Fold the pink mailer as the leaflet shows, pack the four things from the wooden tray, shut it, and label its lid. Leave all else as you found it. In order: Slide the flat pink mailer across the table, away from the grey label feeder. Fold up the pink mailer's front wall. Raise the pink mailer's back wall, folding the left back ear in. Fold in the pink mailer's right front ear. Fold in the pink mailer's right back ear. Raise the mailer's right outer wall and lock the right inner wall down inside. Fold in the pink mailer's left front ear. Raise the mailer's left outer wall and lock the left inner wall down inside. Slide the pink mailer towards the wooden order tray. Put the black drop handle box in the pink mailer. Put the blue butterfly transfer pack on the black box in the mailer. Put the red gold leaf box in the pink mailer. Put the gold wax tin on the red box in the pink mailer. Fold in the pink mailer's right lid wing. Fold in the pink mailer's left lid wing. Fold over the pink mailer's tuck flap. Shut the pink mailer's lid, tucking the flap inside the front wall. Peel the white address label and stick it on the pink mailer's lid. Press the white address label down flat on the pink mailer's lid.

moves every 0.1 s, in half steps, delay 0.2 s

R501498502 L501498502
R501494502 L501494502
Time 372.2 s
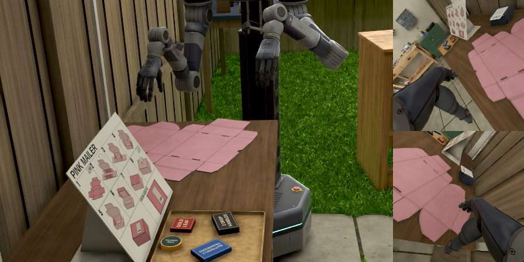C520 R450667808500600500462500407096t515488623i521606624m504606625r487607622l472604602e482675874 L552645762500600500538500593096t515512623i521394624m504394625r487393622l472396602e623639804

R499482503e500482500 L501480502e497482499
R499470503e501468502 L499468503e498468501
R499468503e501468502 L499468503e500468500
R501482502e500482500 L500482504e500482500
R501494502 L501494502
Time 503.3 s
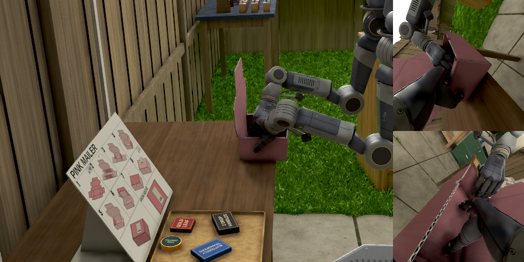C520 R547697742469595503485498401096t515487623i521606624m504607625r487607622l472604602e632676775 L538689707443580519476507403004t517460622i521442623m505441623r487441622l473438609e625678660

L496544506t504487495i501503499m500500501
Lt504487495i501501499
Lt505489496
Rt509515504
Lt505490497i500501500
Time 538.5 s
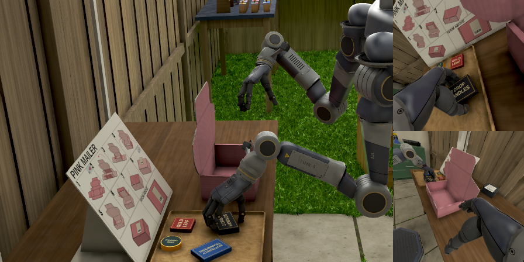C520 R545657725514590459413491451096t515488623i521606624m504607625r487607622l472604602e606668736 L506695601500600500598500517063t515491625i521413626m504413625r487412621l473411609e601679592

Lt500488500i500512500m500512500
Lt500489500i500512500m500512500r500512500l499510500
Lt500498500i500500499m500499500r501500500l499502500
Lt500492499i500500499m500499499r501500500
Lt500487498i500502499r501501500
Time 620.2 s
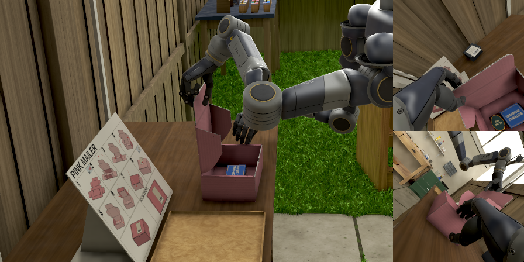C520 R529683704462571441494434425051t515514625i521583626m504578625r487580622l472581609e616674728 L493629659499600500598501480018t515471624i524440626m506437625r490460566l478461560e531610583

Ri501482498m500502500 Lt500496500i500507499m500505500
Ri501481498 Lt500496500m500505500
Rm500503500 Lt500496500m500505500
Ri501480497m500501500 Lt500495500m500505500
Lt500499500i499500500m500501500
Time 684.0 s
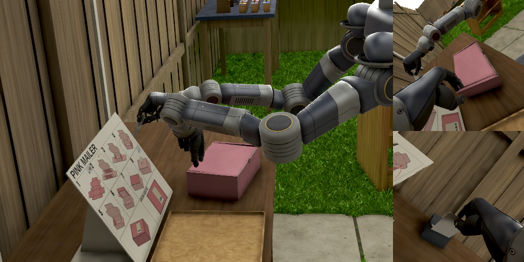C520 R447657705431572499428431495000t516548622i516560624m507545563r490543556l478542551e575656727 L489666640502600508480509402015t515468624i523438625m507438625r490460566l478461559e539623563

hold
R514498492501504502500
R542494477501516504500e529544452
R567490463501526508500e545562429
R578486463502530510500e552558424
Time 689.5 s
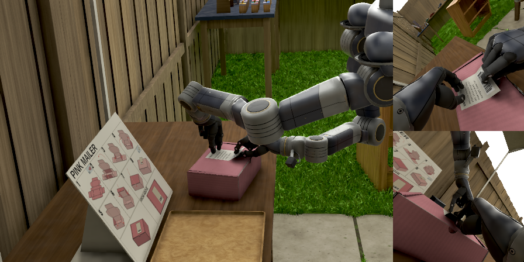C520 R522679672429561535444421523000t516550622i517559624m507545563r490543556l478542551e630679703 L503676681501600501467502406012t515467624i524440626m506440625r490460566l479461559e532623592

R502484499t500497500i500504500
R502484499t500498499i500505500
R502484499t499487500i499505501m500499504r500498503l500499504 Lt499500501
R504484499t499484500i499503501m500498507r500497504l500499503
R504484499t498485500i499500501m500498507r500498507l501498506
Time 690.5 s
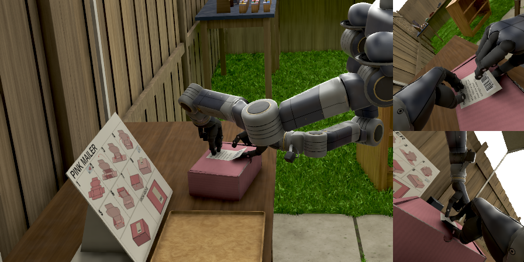C520 R522674672429561536444421524012t516527623i515565625m507542571r490540564l478540557e628679703 L503677680501600501467501406010t518465624i524440626m506440625r490460566l479461559e532624593

R553486475t498499500m499501502l501500501 Lt493504501
R554490474t498501500 Lt492505501i500498500
R552496480t498503500 Lt492506501i500497500
R539502485t500505500l500499501 Lt491507502
R526502490t501505500 Lt491509502
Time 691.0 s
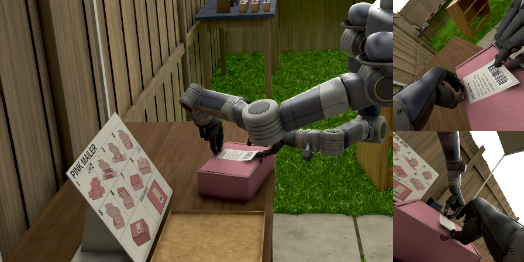C520 R535672667429561535444421524016t514523624i515565625m506543574r490540566l479540559e632678705 L503677681501600502467502406008t518463623i524441625m506440626r490460566l479461559e532624593

R513502495t501504500 Li500498501
Lt491511502i500500501
hold
Lt491512501
Lt491512502
Lt491513502
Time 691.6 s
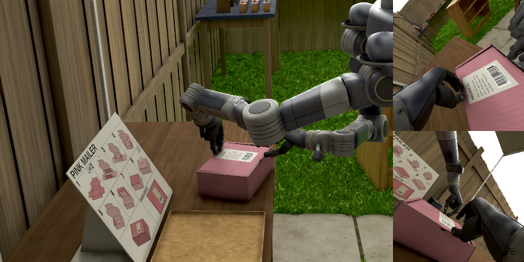C520 R540672665429561535444421524011t515529624i515565625m506543574r490540566l478539560e633678706 L503676681501600502467502406008t516463624i523440626m506440626r490460566l479461559e533624593

R496502501 Lt491512502
Lt492512502
Lt493511501
Lt495510501
hold
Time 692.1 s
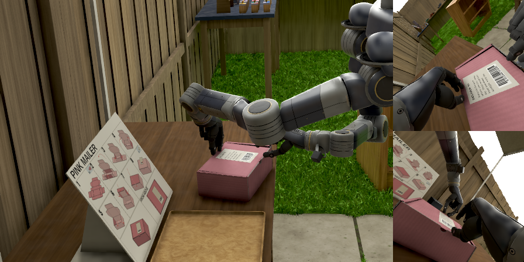C520 R539672665429561535444421524011t515529624i515565625m506543574r490540566l478539560e633678706 L503676681501600502467502406013t512468625i524439626m506440626r490460566l479461559e532624593

Lt498507501i500501500
Lt499505501
L498512494t500504501
L498498494t501504501
R510504494499500498500t500503499i500498499 L500480496t502503501e496488495
R533508485496498495500t501507498i501493498m500500498r500500498l501501498 L503466497t502501500e495480493
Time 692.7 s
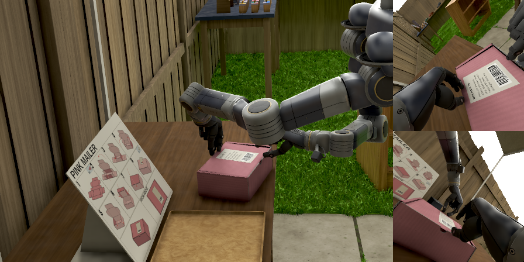C520 R539673665429561535444421524011t515529624i515565625m506543574r490540566l478539560e633678706 L503676681500600501467501406015t511470625i524440626m506440626r490460566l479461559e532623593

R542518481494498491500t500502500i500499500m500500501r500500499l501500500 L506468500t503495499e497484497
R535536486493500492500t500505499i500496499m500500499r500500499l500500499 L509484501502502499500t503494499
R517550493493500492500t501508498i501492498m500500497r500500497l500500498 L508496503500504500500t502495499
R502556499494498490500t500496501i499502501m500501501r500500501l500500501 L505502502500506500500
R491546506494500491500 L505502502
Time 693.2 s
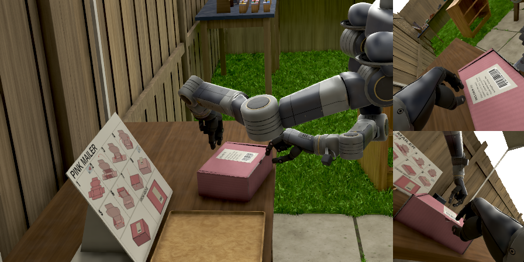C520 R546679662432567532439425527003t515534623i516561624m506543573r490540565l479539559e635678707 L503671680501600502466502406014t514469625i524440626m506440626r490460566l479461559e532620592

R484522508t499492502m500500502 L507502502500502500500
R480506510m500500501 L507500502500502500500
R478502511i500501500
R478504511
R478504511
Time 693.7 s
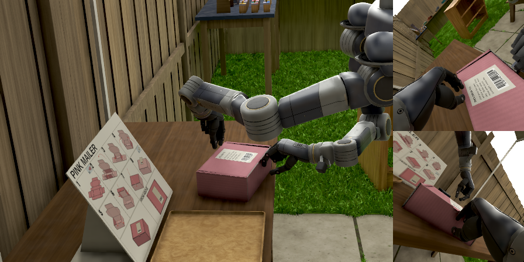C520 R542687663436571529436429529009t515529624i515562625m506543574r490540566l479539560e636677706 L504671681501600502463502407012t515467624i524440626m506440626r490460566l479461559e532621593

R480504510i499503501
R484502508
R490500506i499504501
R496500501
hold
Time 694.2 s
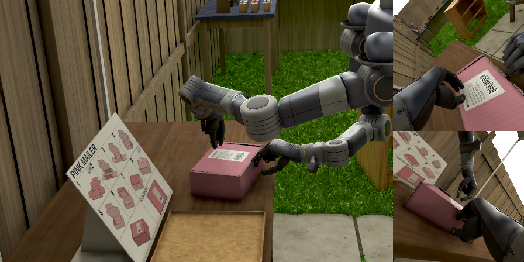C520 R537688666436571529436429529009t515529625i515563625m506544574r490540566l479539560e636677706 L504671681501600502463502407012t515467624i524440626m506440626r490460566l479461559e532621593

hold
Ri500502500
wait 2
R504498500
Ri499501500
R504500499i500499500
hold
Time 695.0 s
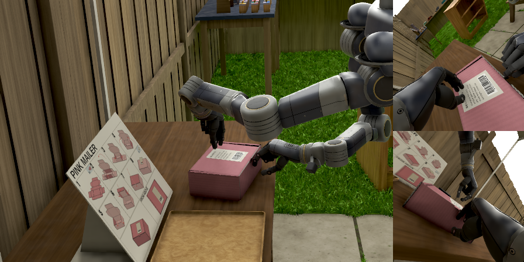C520 R537688666436571529436429529011t515529625i515566626m506544574r490540566l479539560e636677706 L504671681501600502463502407012t515467624i524440626m506440626r490460566l479461559e532621593

hold
Ri500499500 L494506491
L488514485
L486518486
L492518490
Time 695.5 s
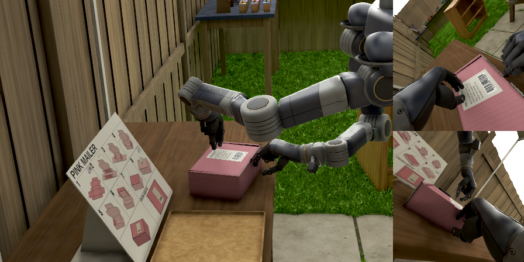C520 R537688666436571529436429529010t515529625i515565626m506544574r490540566l479539560e636677706 L503672680501600502463502407012t515467624i524440626m506440626r490460566l479461559e532621592

L496518495
L503516497
L521510494
L535508486e505506468
L542508481e505508464
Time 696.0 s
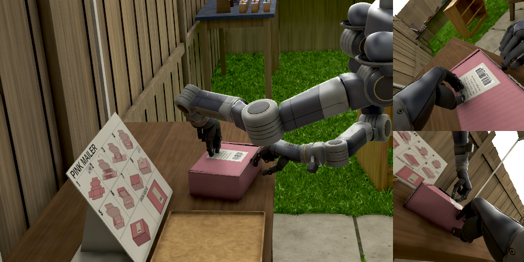C520 R537688666436571529436429529010t515529625i515564626m506544574r490540566l479539560e636677706 L502676678501600502463502407012t514467624i524440626m506440626r490460566l479461559e532624592

L544506481t503501501m500499500e507508463
L547506482e508508465
L547506482
L546506480
L544506481t503502501
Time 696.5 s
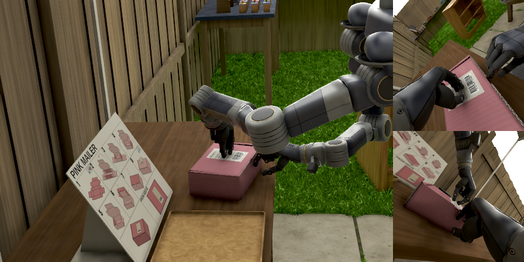C520 R537688666436571529436429529010t515529625i515564626m506544574r490540566l479539560e636677706 L512677674500600502463502407011t513466624i524440626m506439625r490460566l479461559e534625583

L539504485
L530502488t504506501i500496500m500497500
L516488496t504516500i500488500m500489500
L500476506502498499500t503522499i500484500m500485500e494486502
L486476514504498499500t499514499e492486512
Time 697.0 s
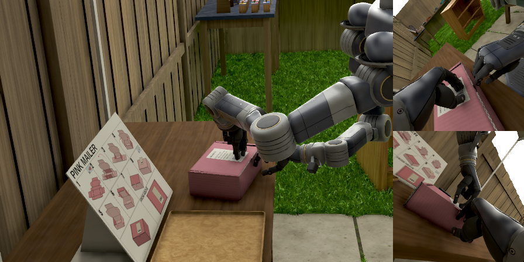C520 R537688666436571529436429529010t515529625i515564626m506544574r490540566l479539560e636678706 L521677670501600502463502407016t516469625i524438626m506438625r490460566l479461559e536627575

L474488517t497504500e492492523
L469496519502498499500
L467498519502498499500
L465498520502498499500
L464498518502498499500
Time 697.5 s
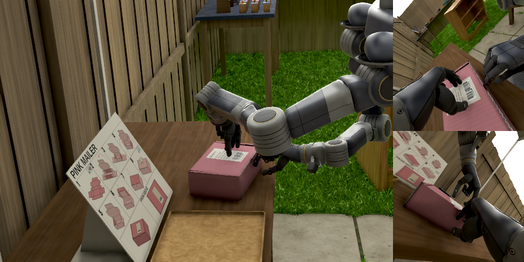C520 R537688666436571529436429529010t515529625i515564626m506544574r490540566l479539560e636678706 L515673674502600504465504407045t515484625i524424626m506424625r490460566l479461559e534624579

L466498518503498501500
L467498519503498501500
L472498517502498499500
L479500512
L488510507
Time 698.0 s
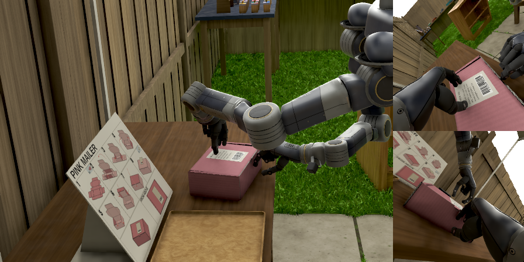C520 R537688666436571529436429529010t515529625i515564626m506544574r490540566l479539560e636678706 L505673680503600506466506406045t515483625i524424626m506424625r490460566l479461559e533624588

L496518501e500502506
L500522500
L502520499
L519516493
L535516486t500499500
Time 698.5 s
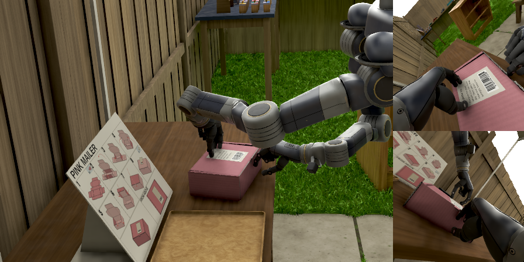C520 R537688666436571529436429529010t515529625i515564626m506544574r490540566l479539560e636678706 L502676681503600506467507406045t515484625i524424626m506424625r490460566l479461559e533625592

L544516481502500499500
L548514479t507499500
L550514480t509500501e511512461
L548514481t510501501
L547512482t511502501
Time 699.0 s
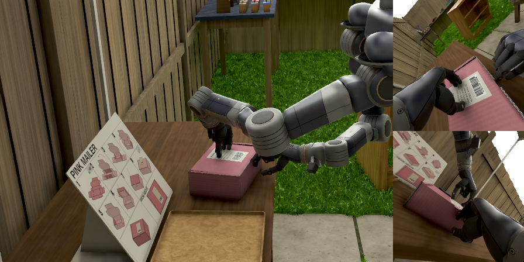C520 R537688666436571529436429529010t515529625i515564626m506544574r490540566l479539560e636678706 L511676677501600506466506406043t509481623i524424626m506424625r490460566l479461559e534627584

L546512480t511502501
L540512482t509503501
L533506485500498496500t508507501i500496500m500496500
L519478482501492497500t507517500i500488500m500488500e504490473
R505494502500498500500t500497500i500503500 L500448472502486499500t505526499i500483500m500483500e502470463
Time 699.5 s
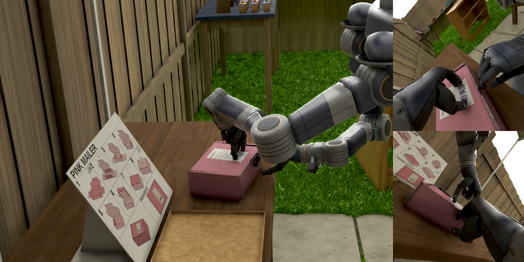C520 R537688666436571529436429529010t515529625i515564626m506544574r490540566l479539560e636677706 L521677673501600506466507406043t516481624i524424626m506424625r490460566l479461559e537628576

R523470508499494498500t500488500i500512500 L483444451502482499500t497517499
R536444516499492496500t500480500i499520500 L473460431501482497500t494506500
R533428528498490494500t500479500i499521500 L467472423502482499500t494498500
R517422538500490494500 L466476419500482500500e530492441
R503428551500490494500 L466476419500482500500t498498500e530486445
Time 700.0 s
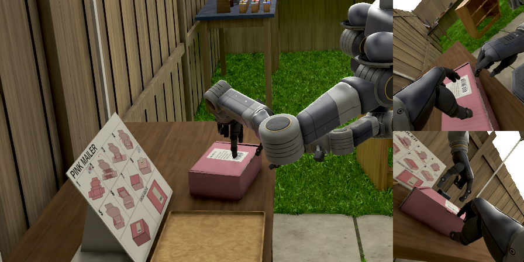C520 R542680668436572526433431527032t515515625i515580626m506544574r490540566l479539560e642676707 L517666660502600508480508402082t518503624i524406626m506406625r490460566l479461559e540624564

R490438562498490494500 L464476420500482500500e530488452
R480446570499490496500 L464476420500482500500e532490455
R476452576499490496500 L466476419500482500500
R475458579498490494500 L467476421500482500500
R478464582500490494500 L467478423500484500500
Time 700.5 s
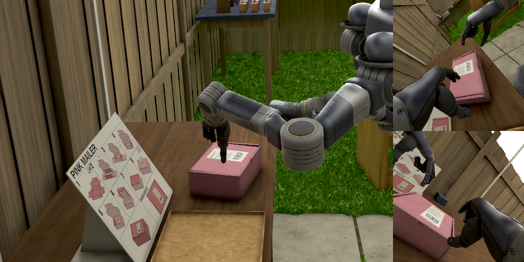C520 R540663684438577518426436521047t515504625i514589626m506544574r490540566l479539560e653672707 L507660638500600509498509400080t515501624i524406626m506406625r490460566l479461559e549622549

R483472582500490496500 L473480436500486500500e521490477
R487480582499490496500 L479484452500488500500e514482482
R490484583498490494500 L489490472e507490491
R489484582498490494500
R489486575499492496500
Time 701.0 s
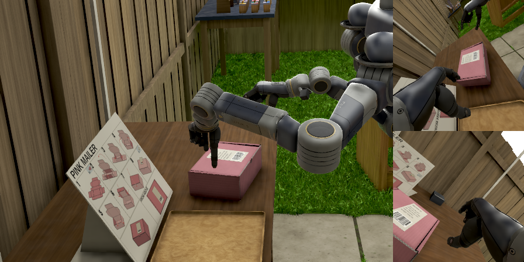C520 R535655706441580512421440514047t515504625i514589626m506544574r490540566l479539560e651673702 L499655620499600509511509401080t515501624i524406626m506406625r490460566l479461559e556620540

R491488564499494496500
R495492541499494498500
R500496517
hold
hold
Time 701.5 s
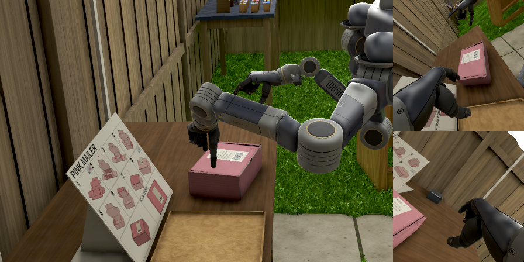C520 R532652722443582507419443509047t515504625i514589626m506544574r490540566l479539560e635678697 L499655620499600509511509401080t515501624i524406626m506406625r490460566l479461559e556619540

hold
hold
hold
hold
hold
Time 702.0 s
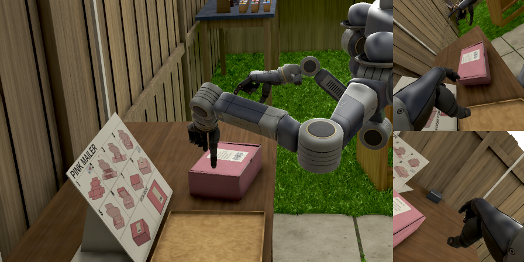C520 R532652722443582507419443509047t515504625i514589626m506544574r490540566l479539560e634678697 L499655620499600509511509401080t515501624i524406626m506406625r490460566l479461559e556619540

hold
hold
hold
hold
hold
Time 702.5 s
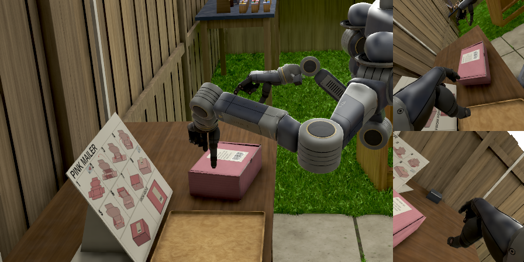C520 R532652722443582507419443509047t515504625i514589626m506544574r490540566l479539560e634678697 L499655620499600509511509401080t515501624i524406626m506406625r490460566l479461559e556619540

done
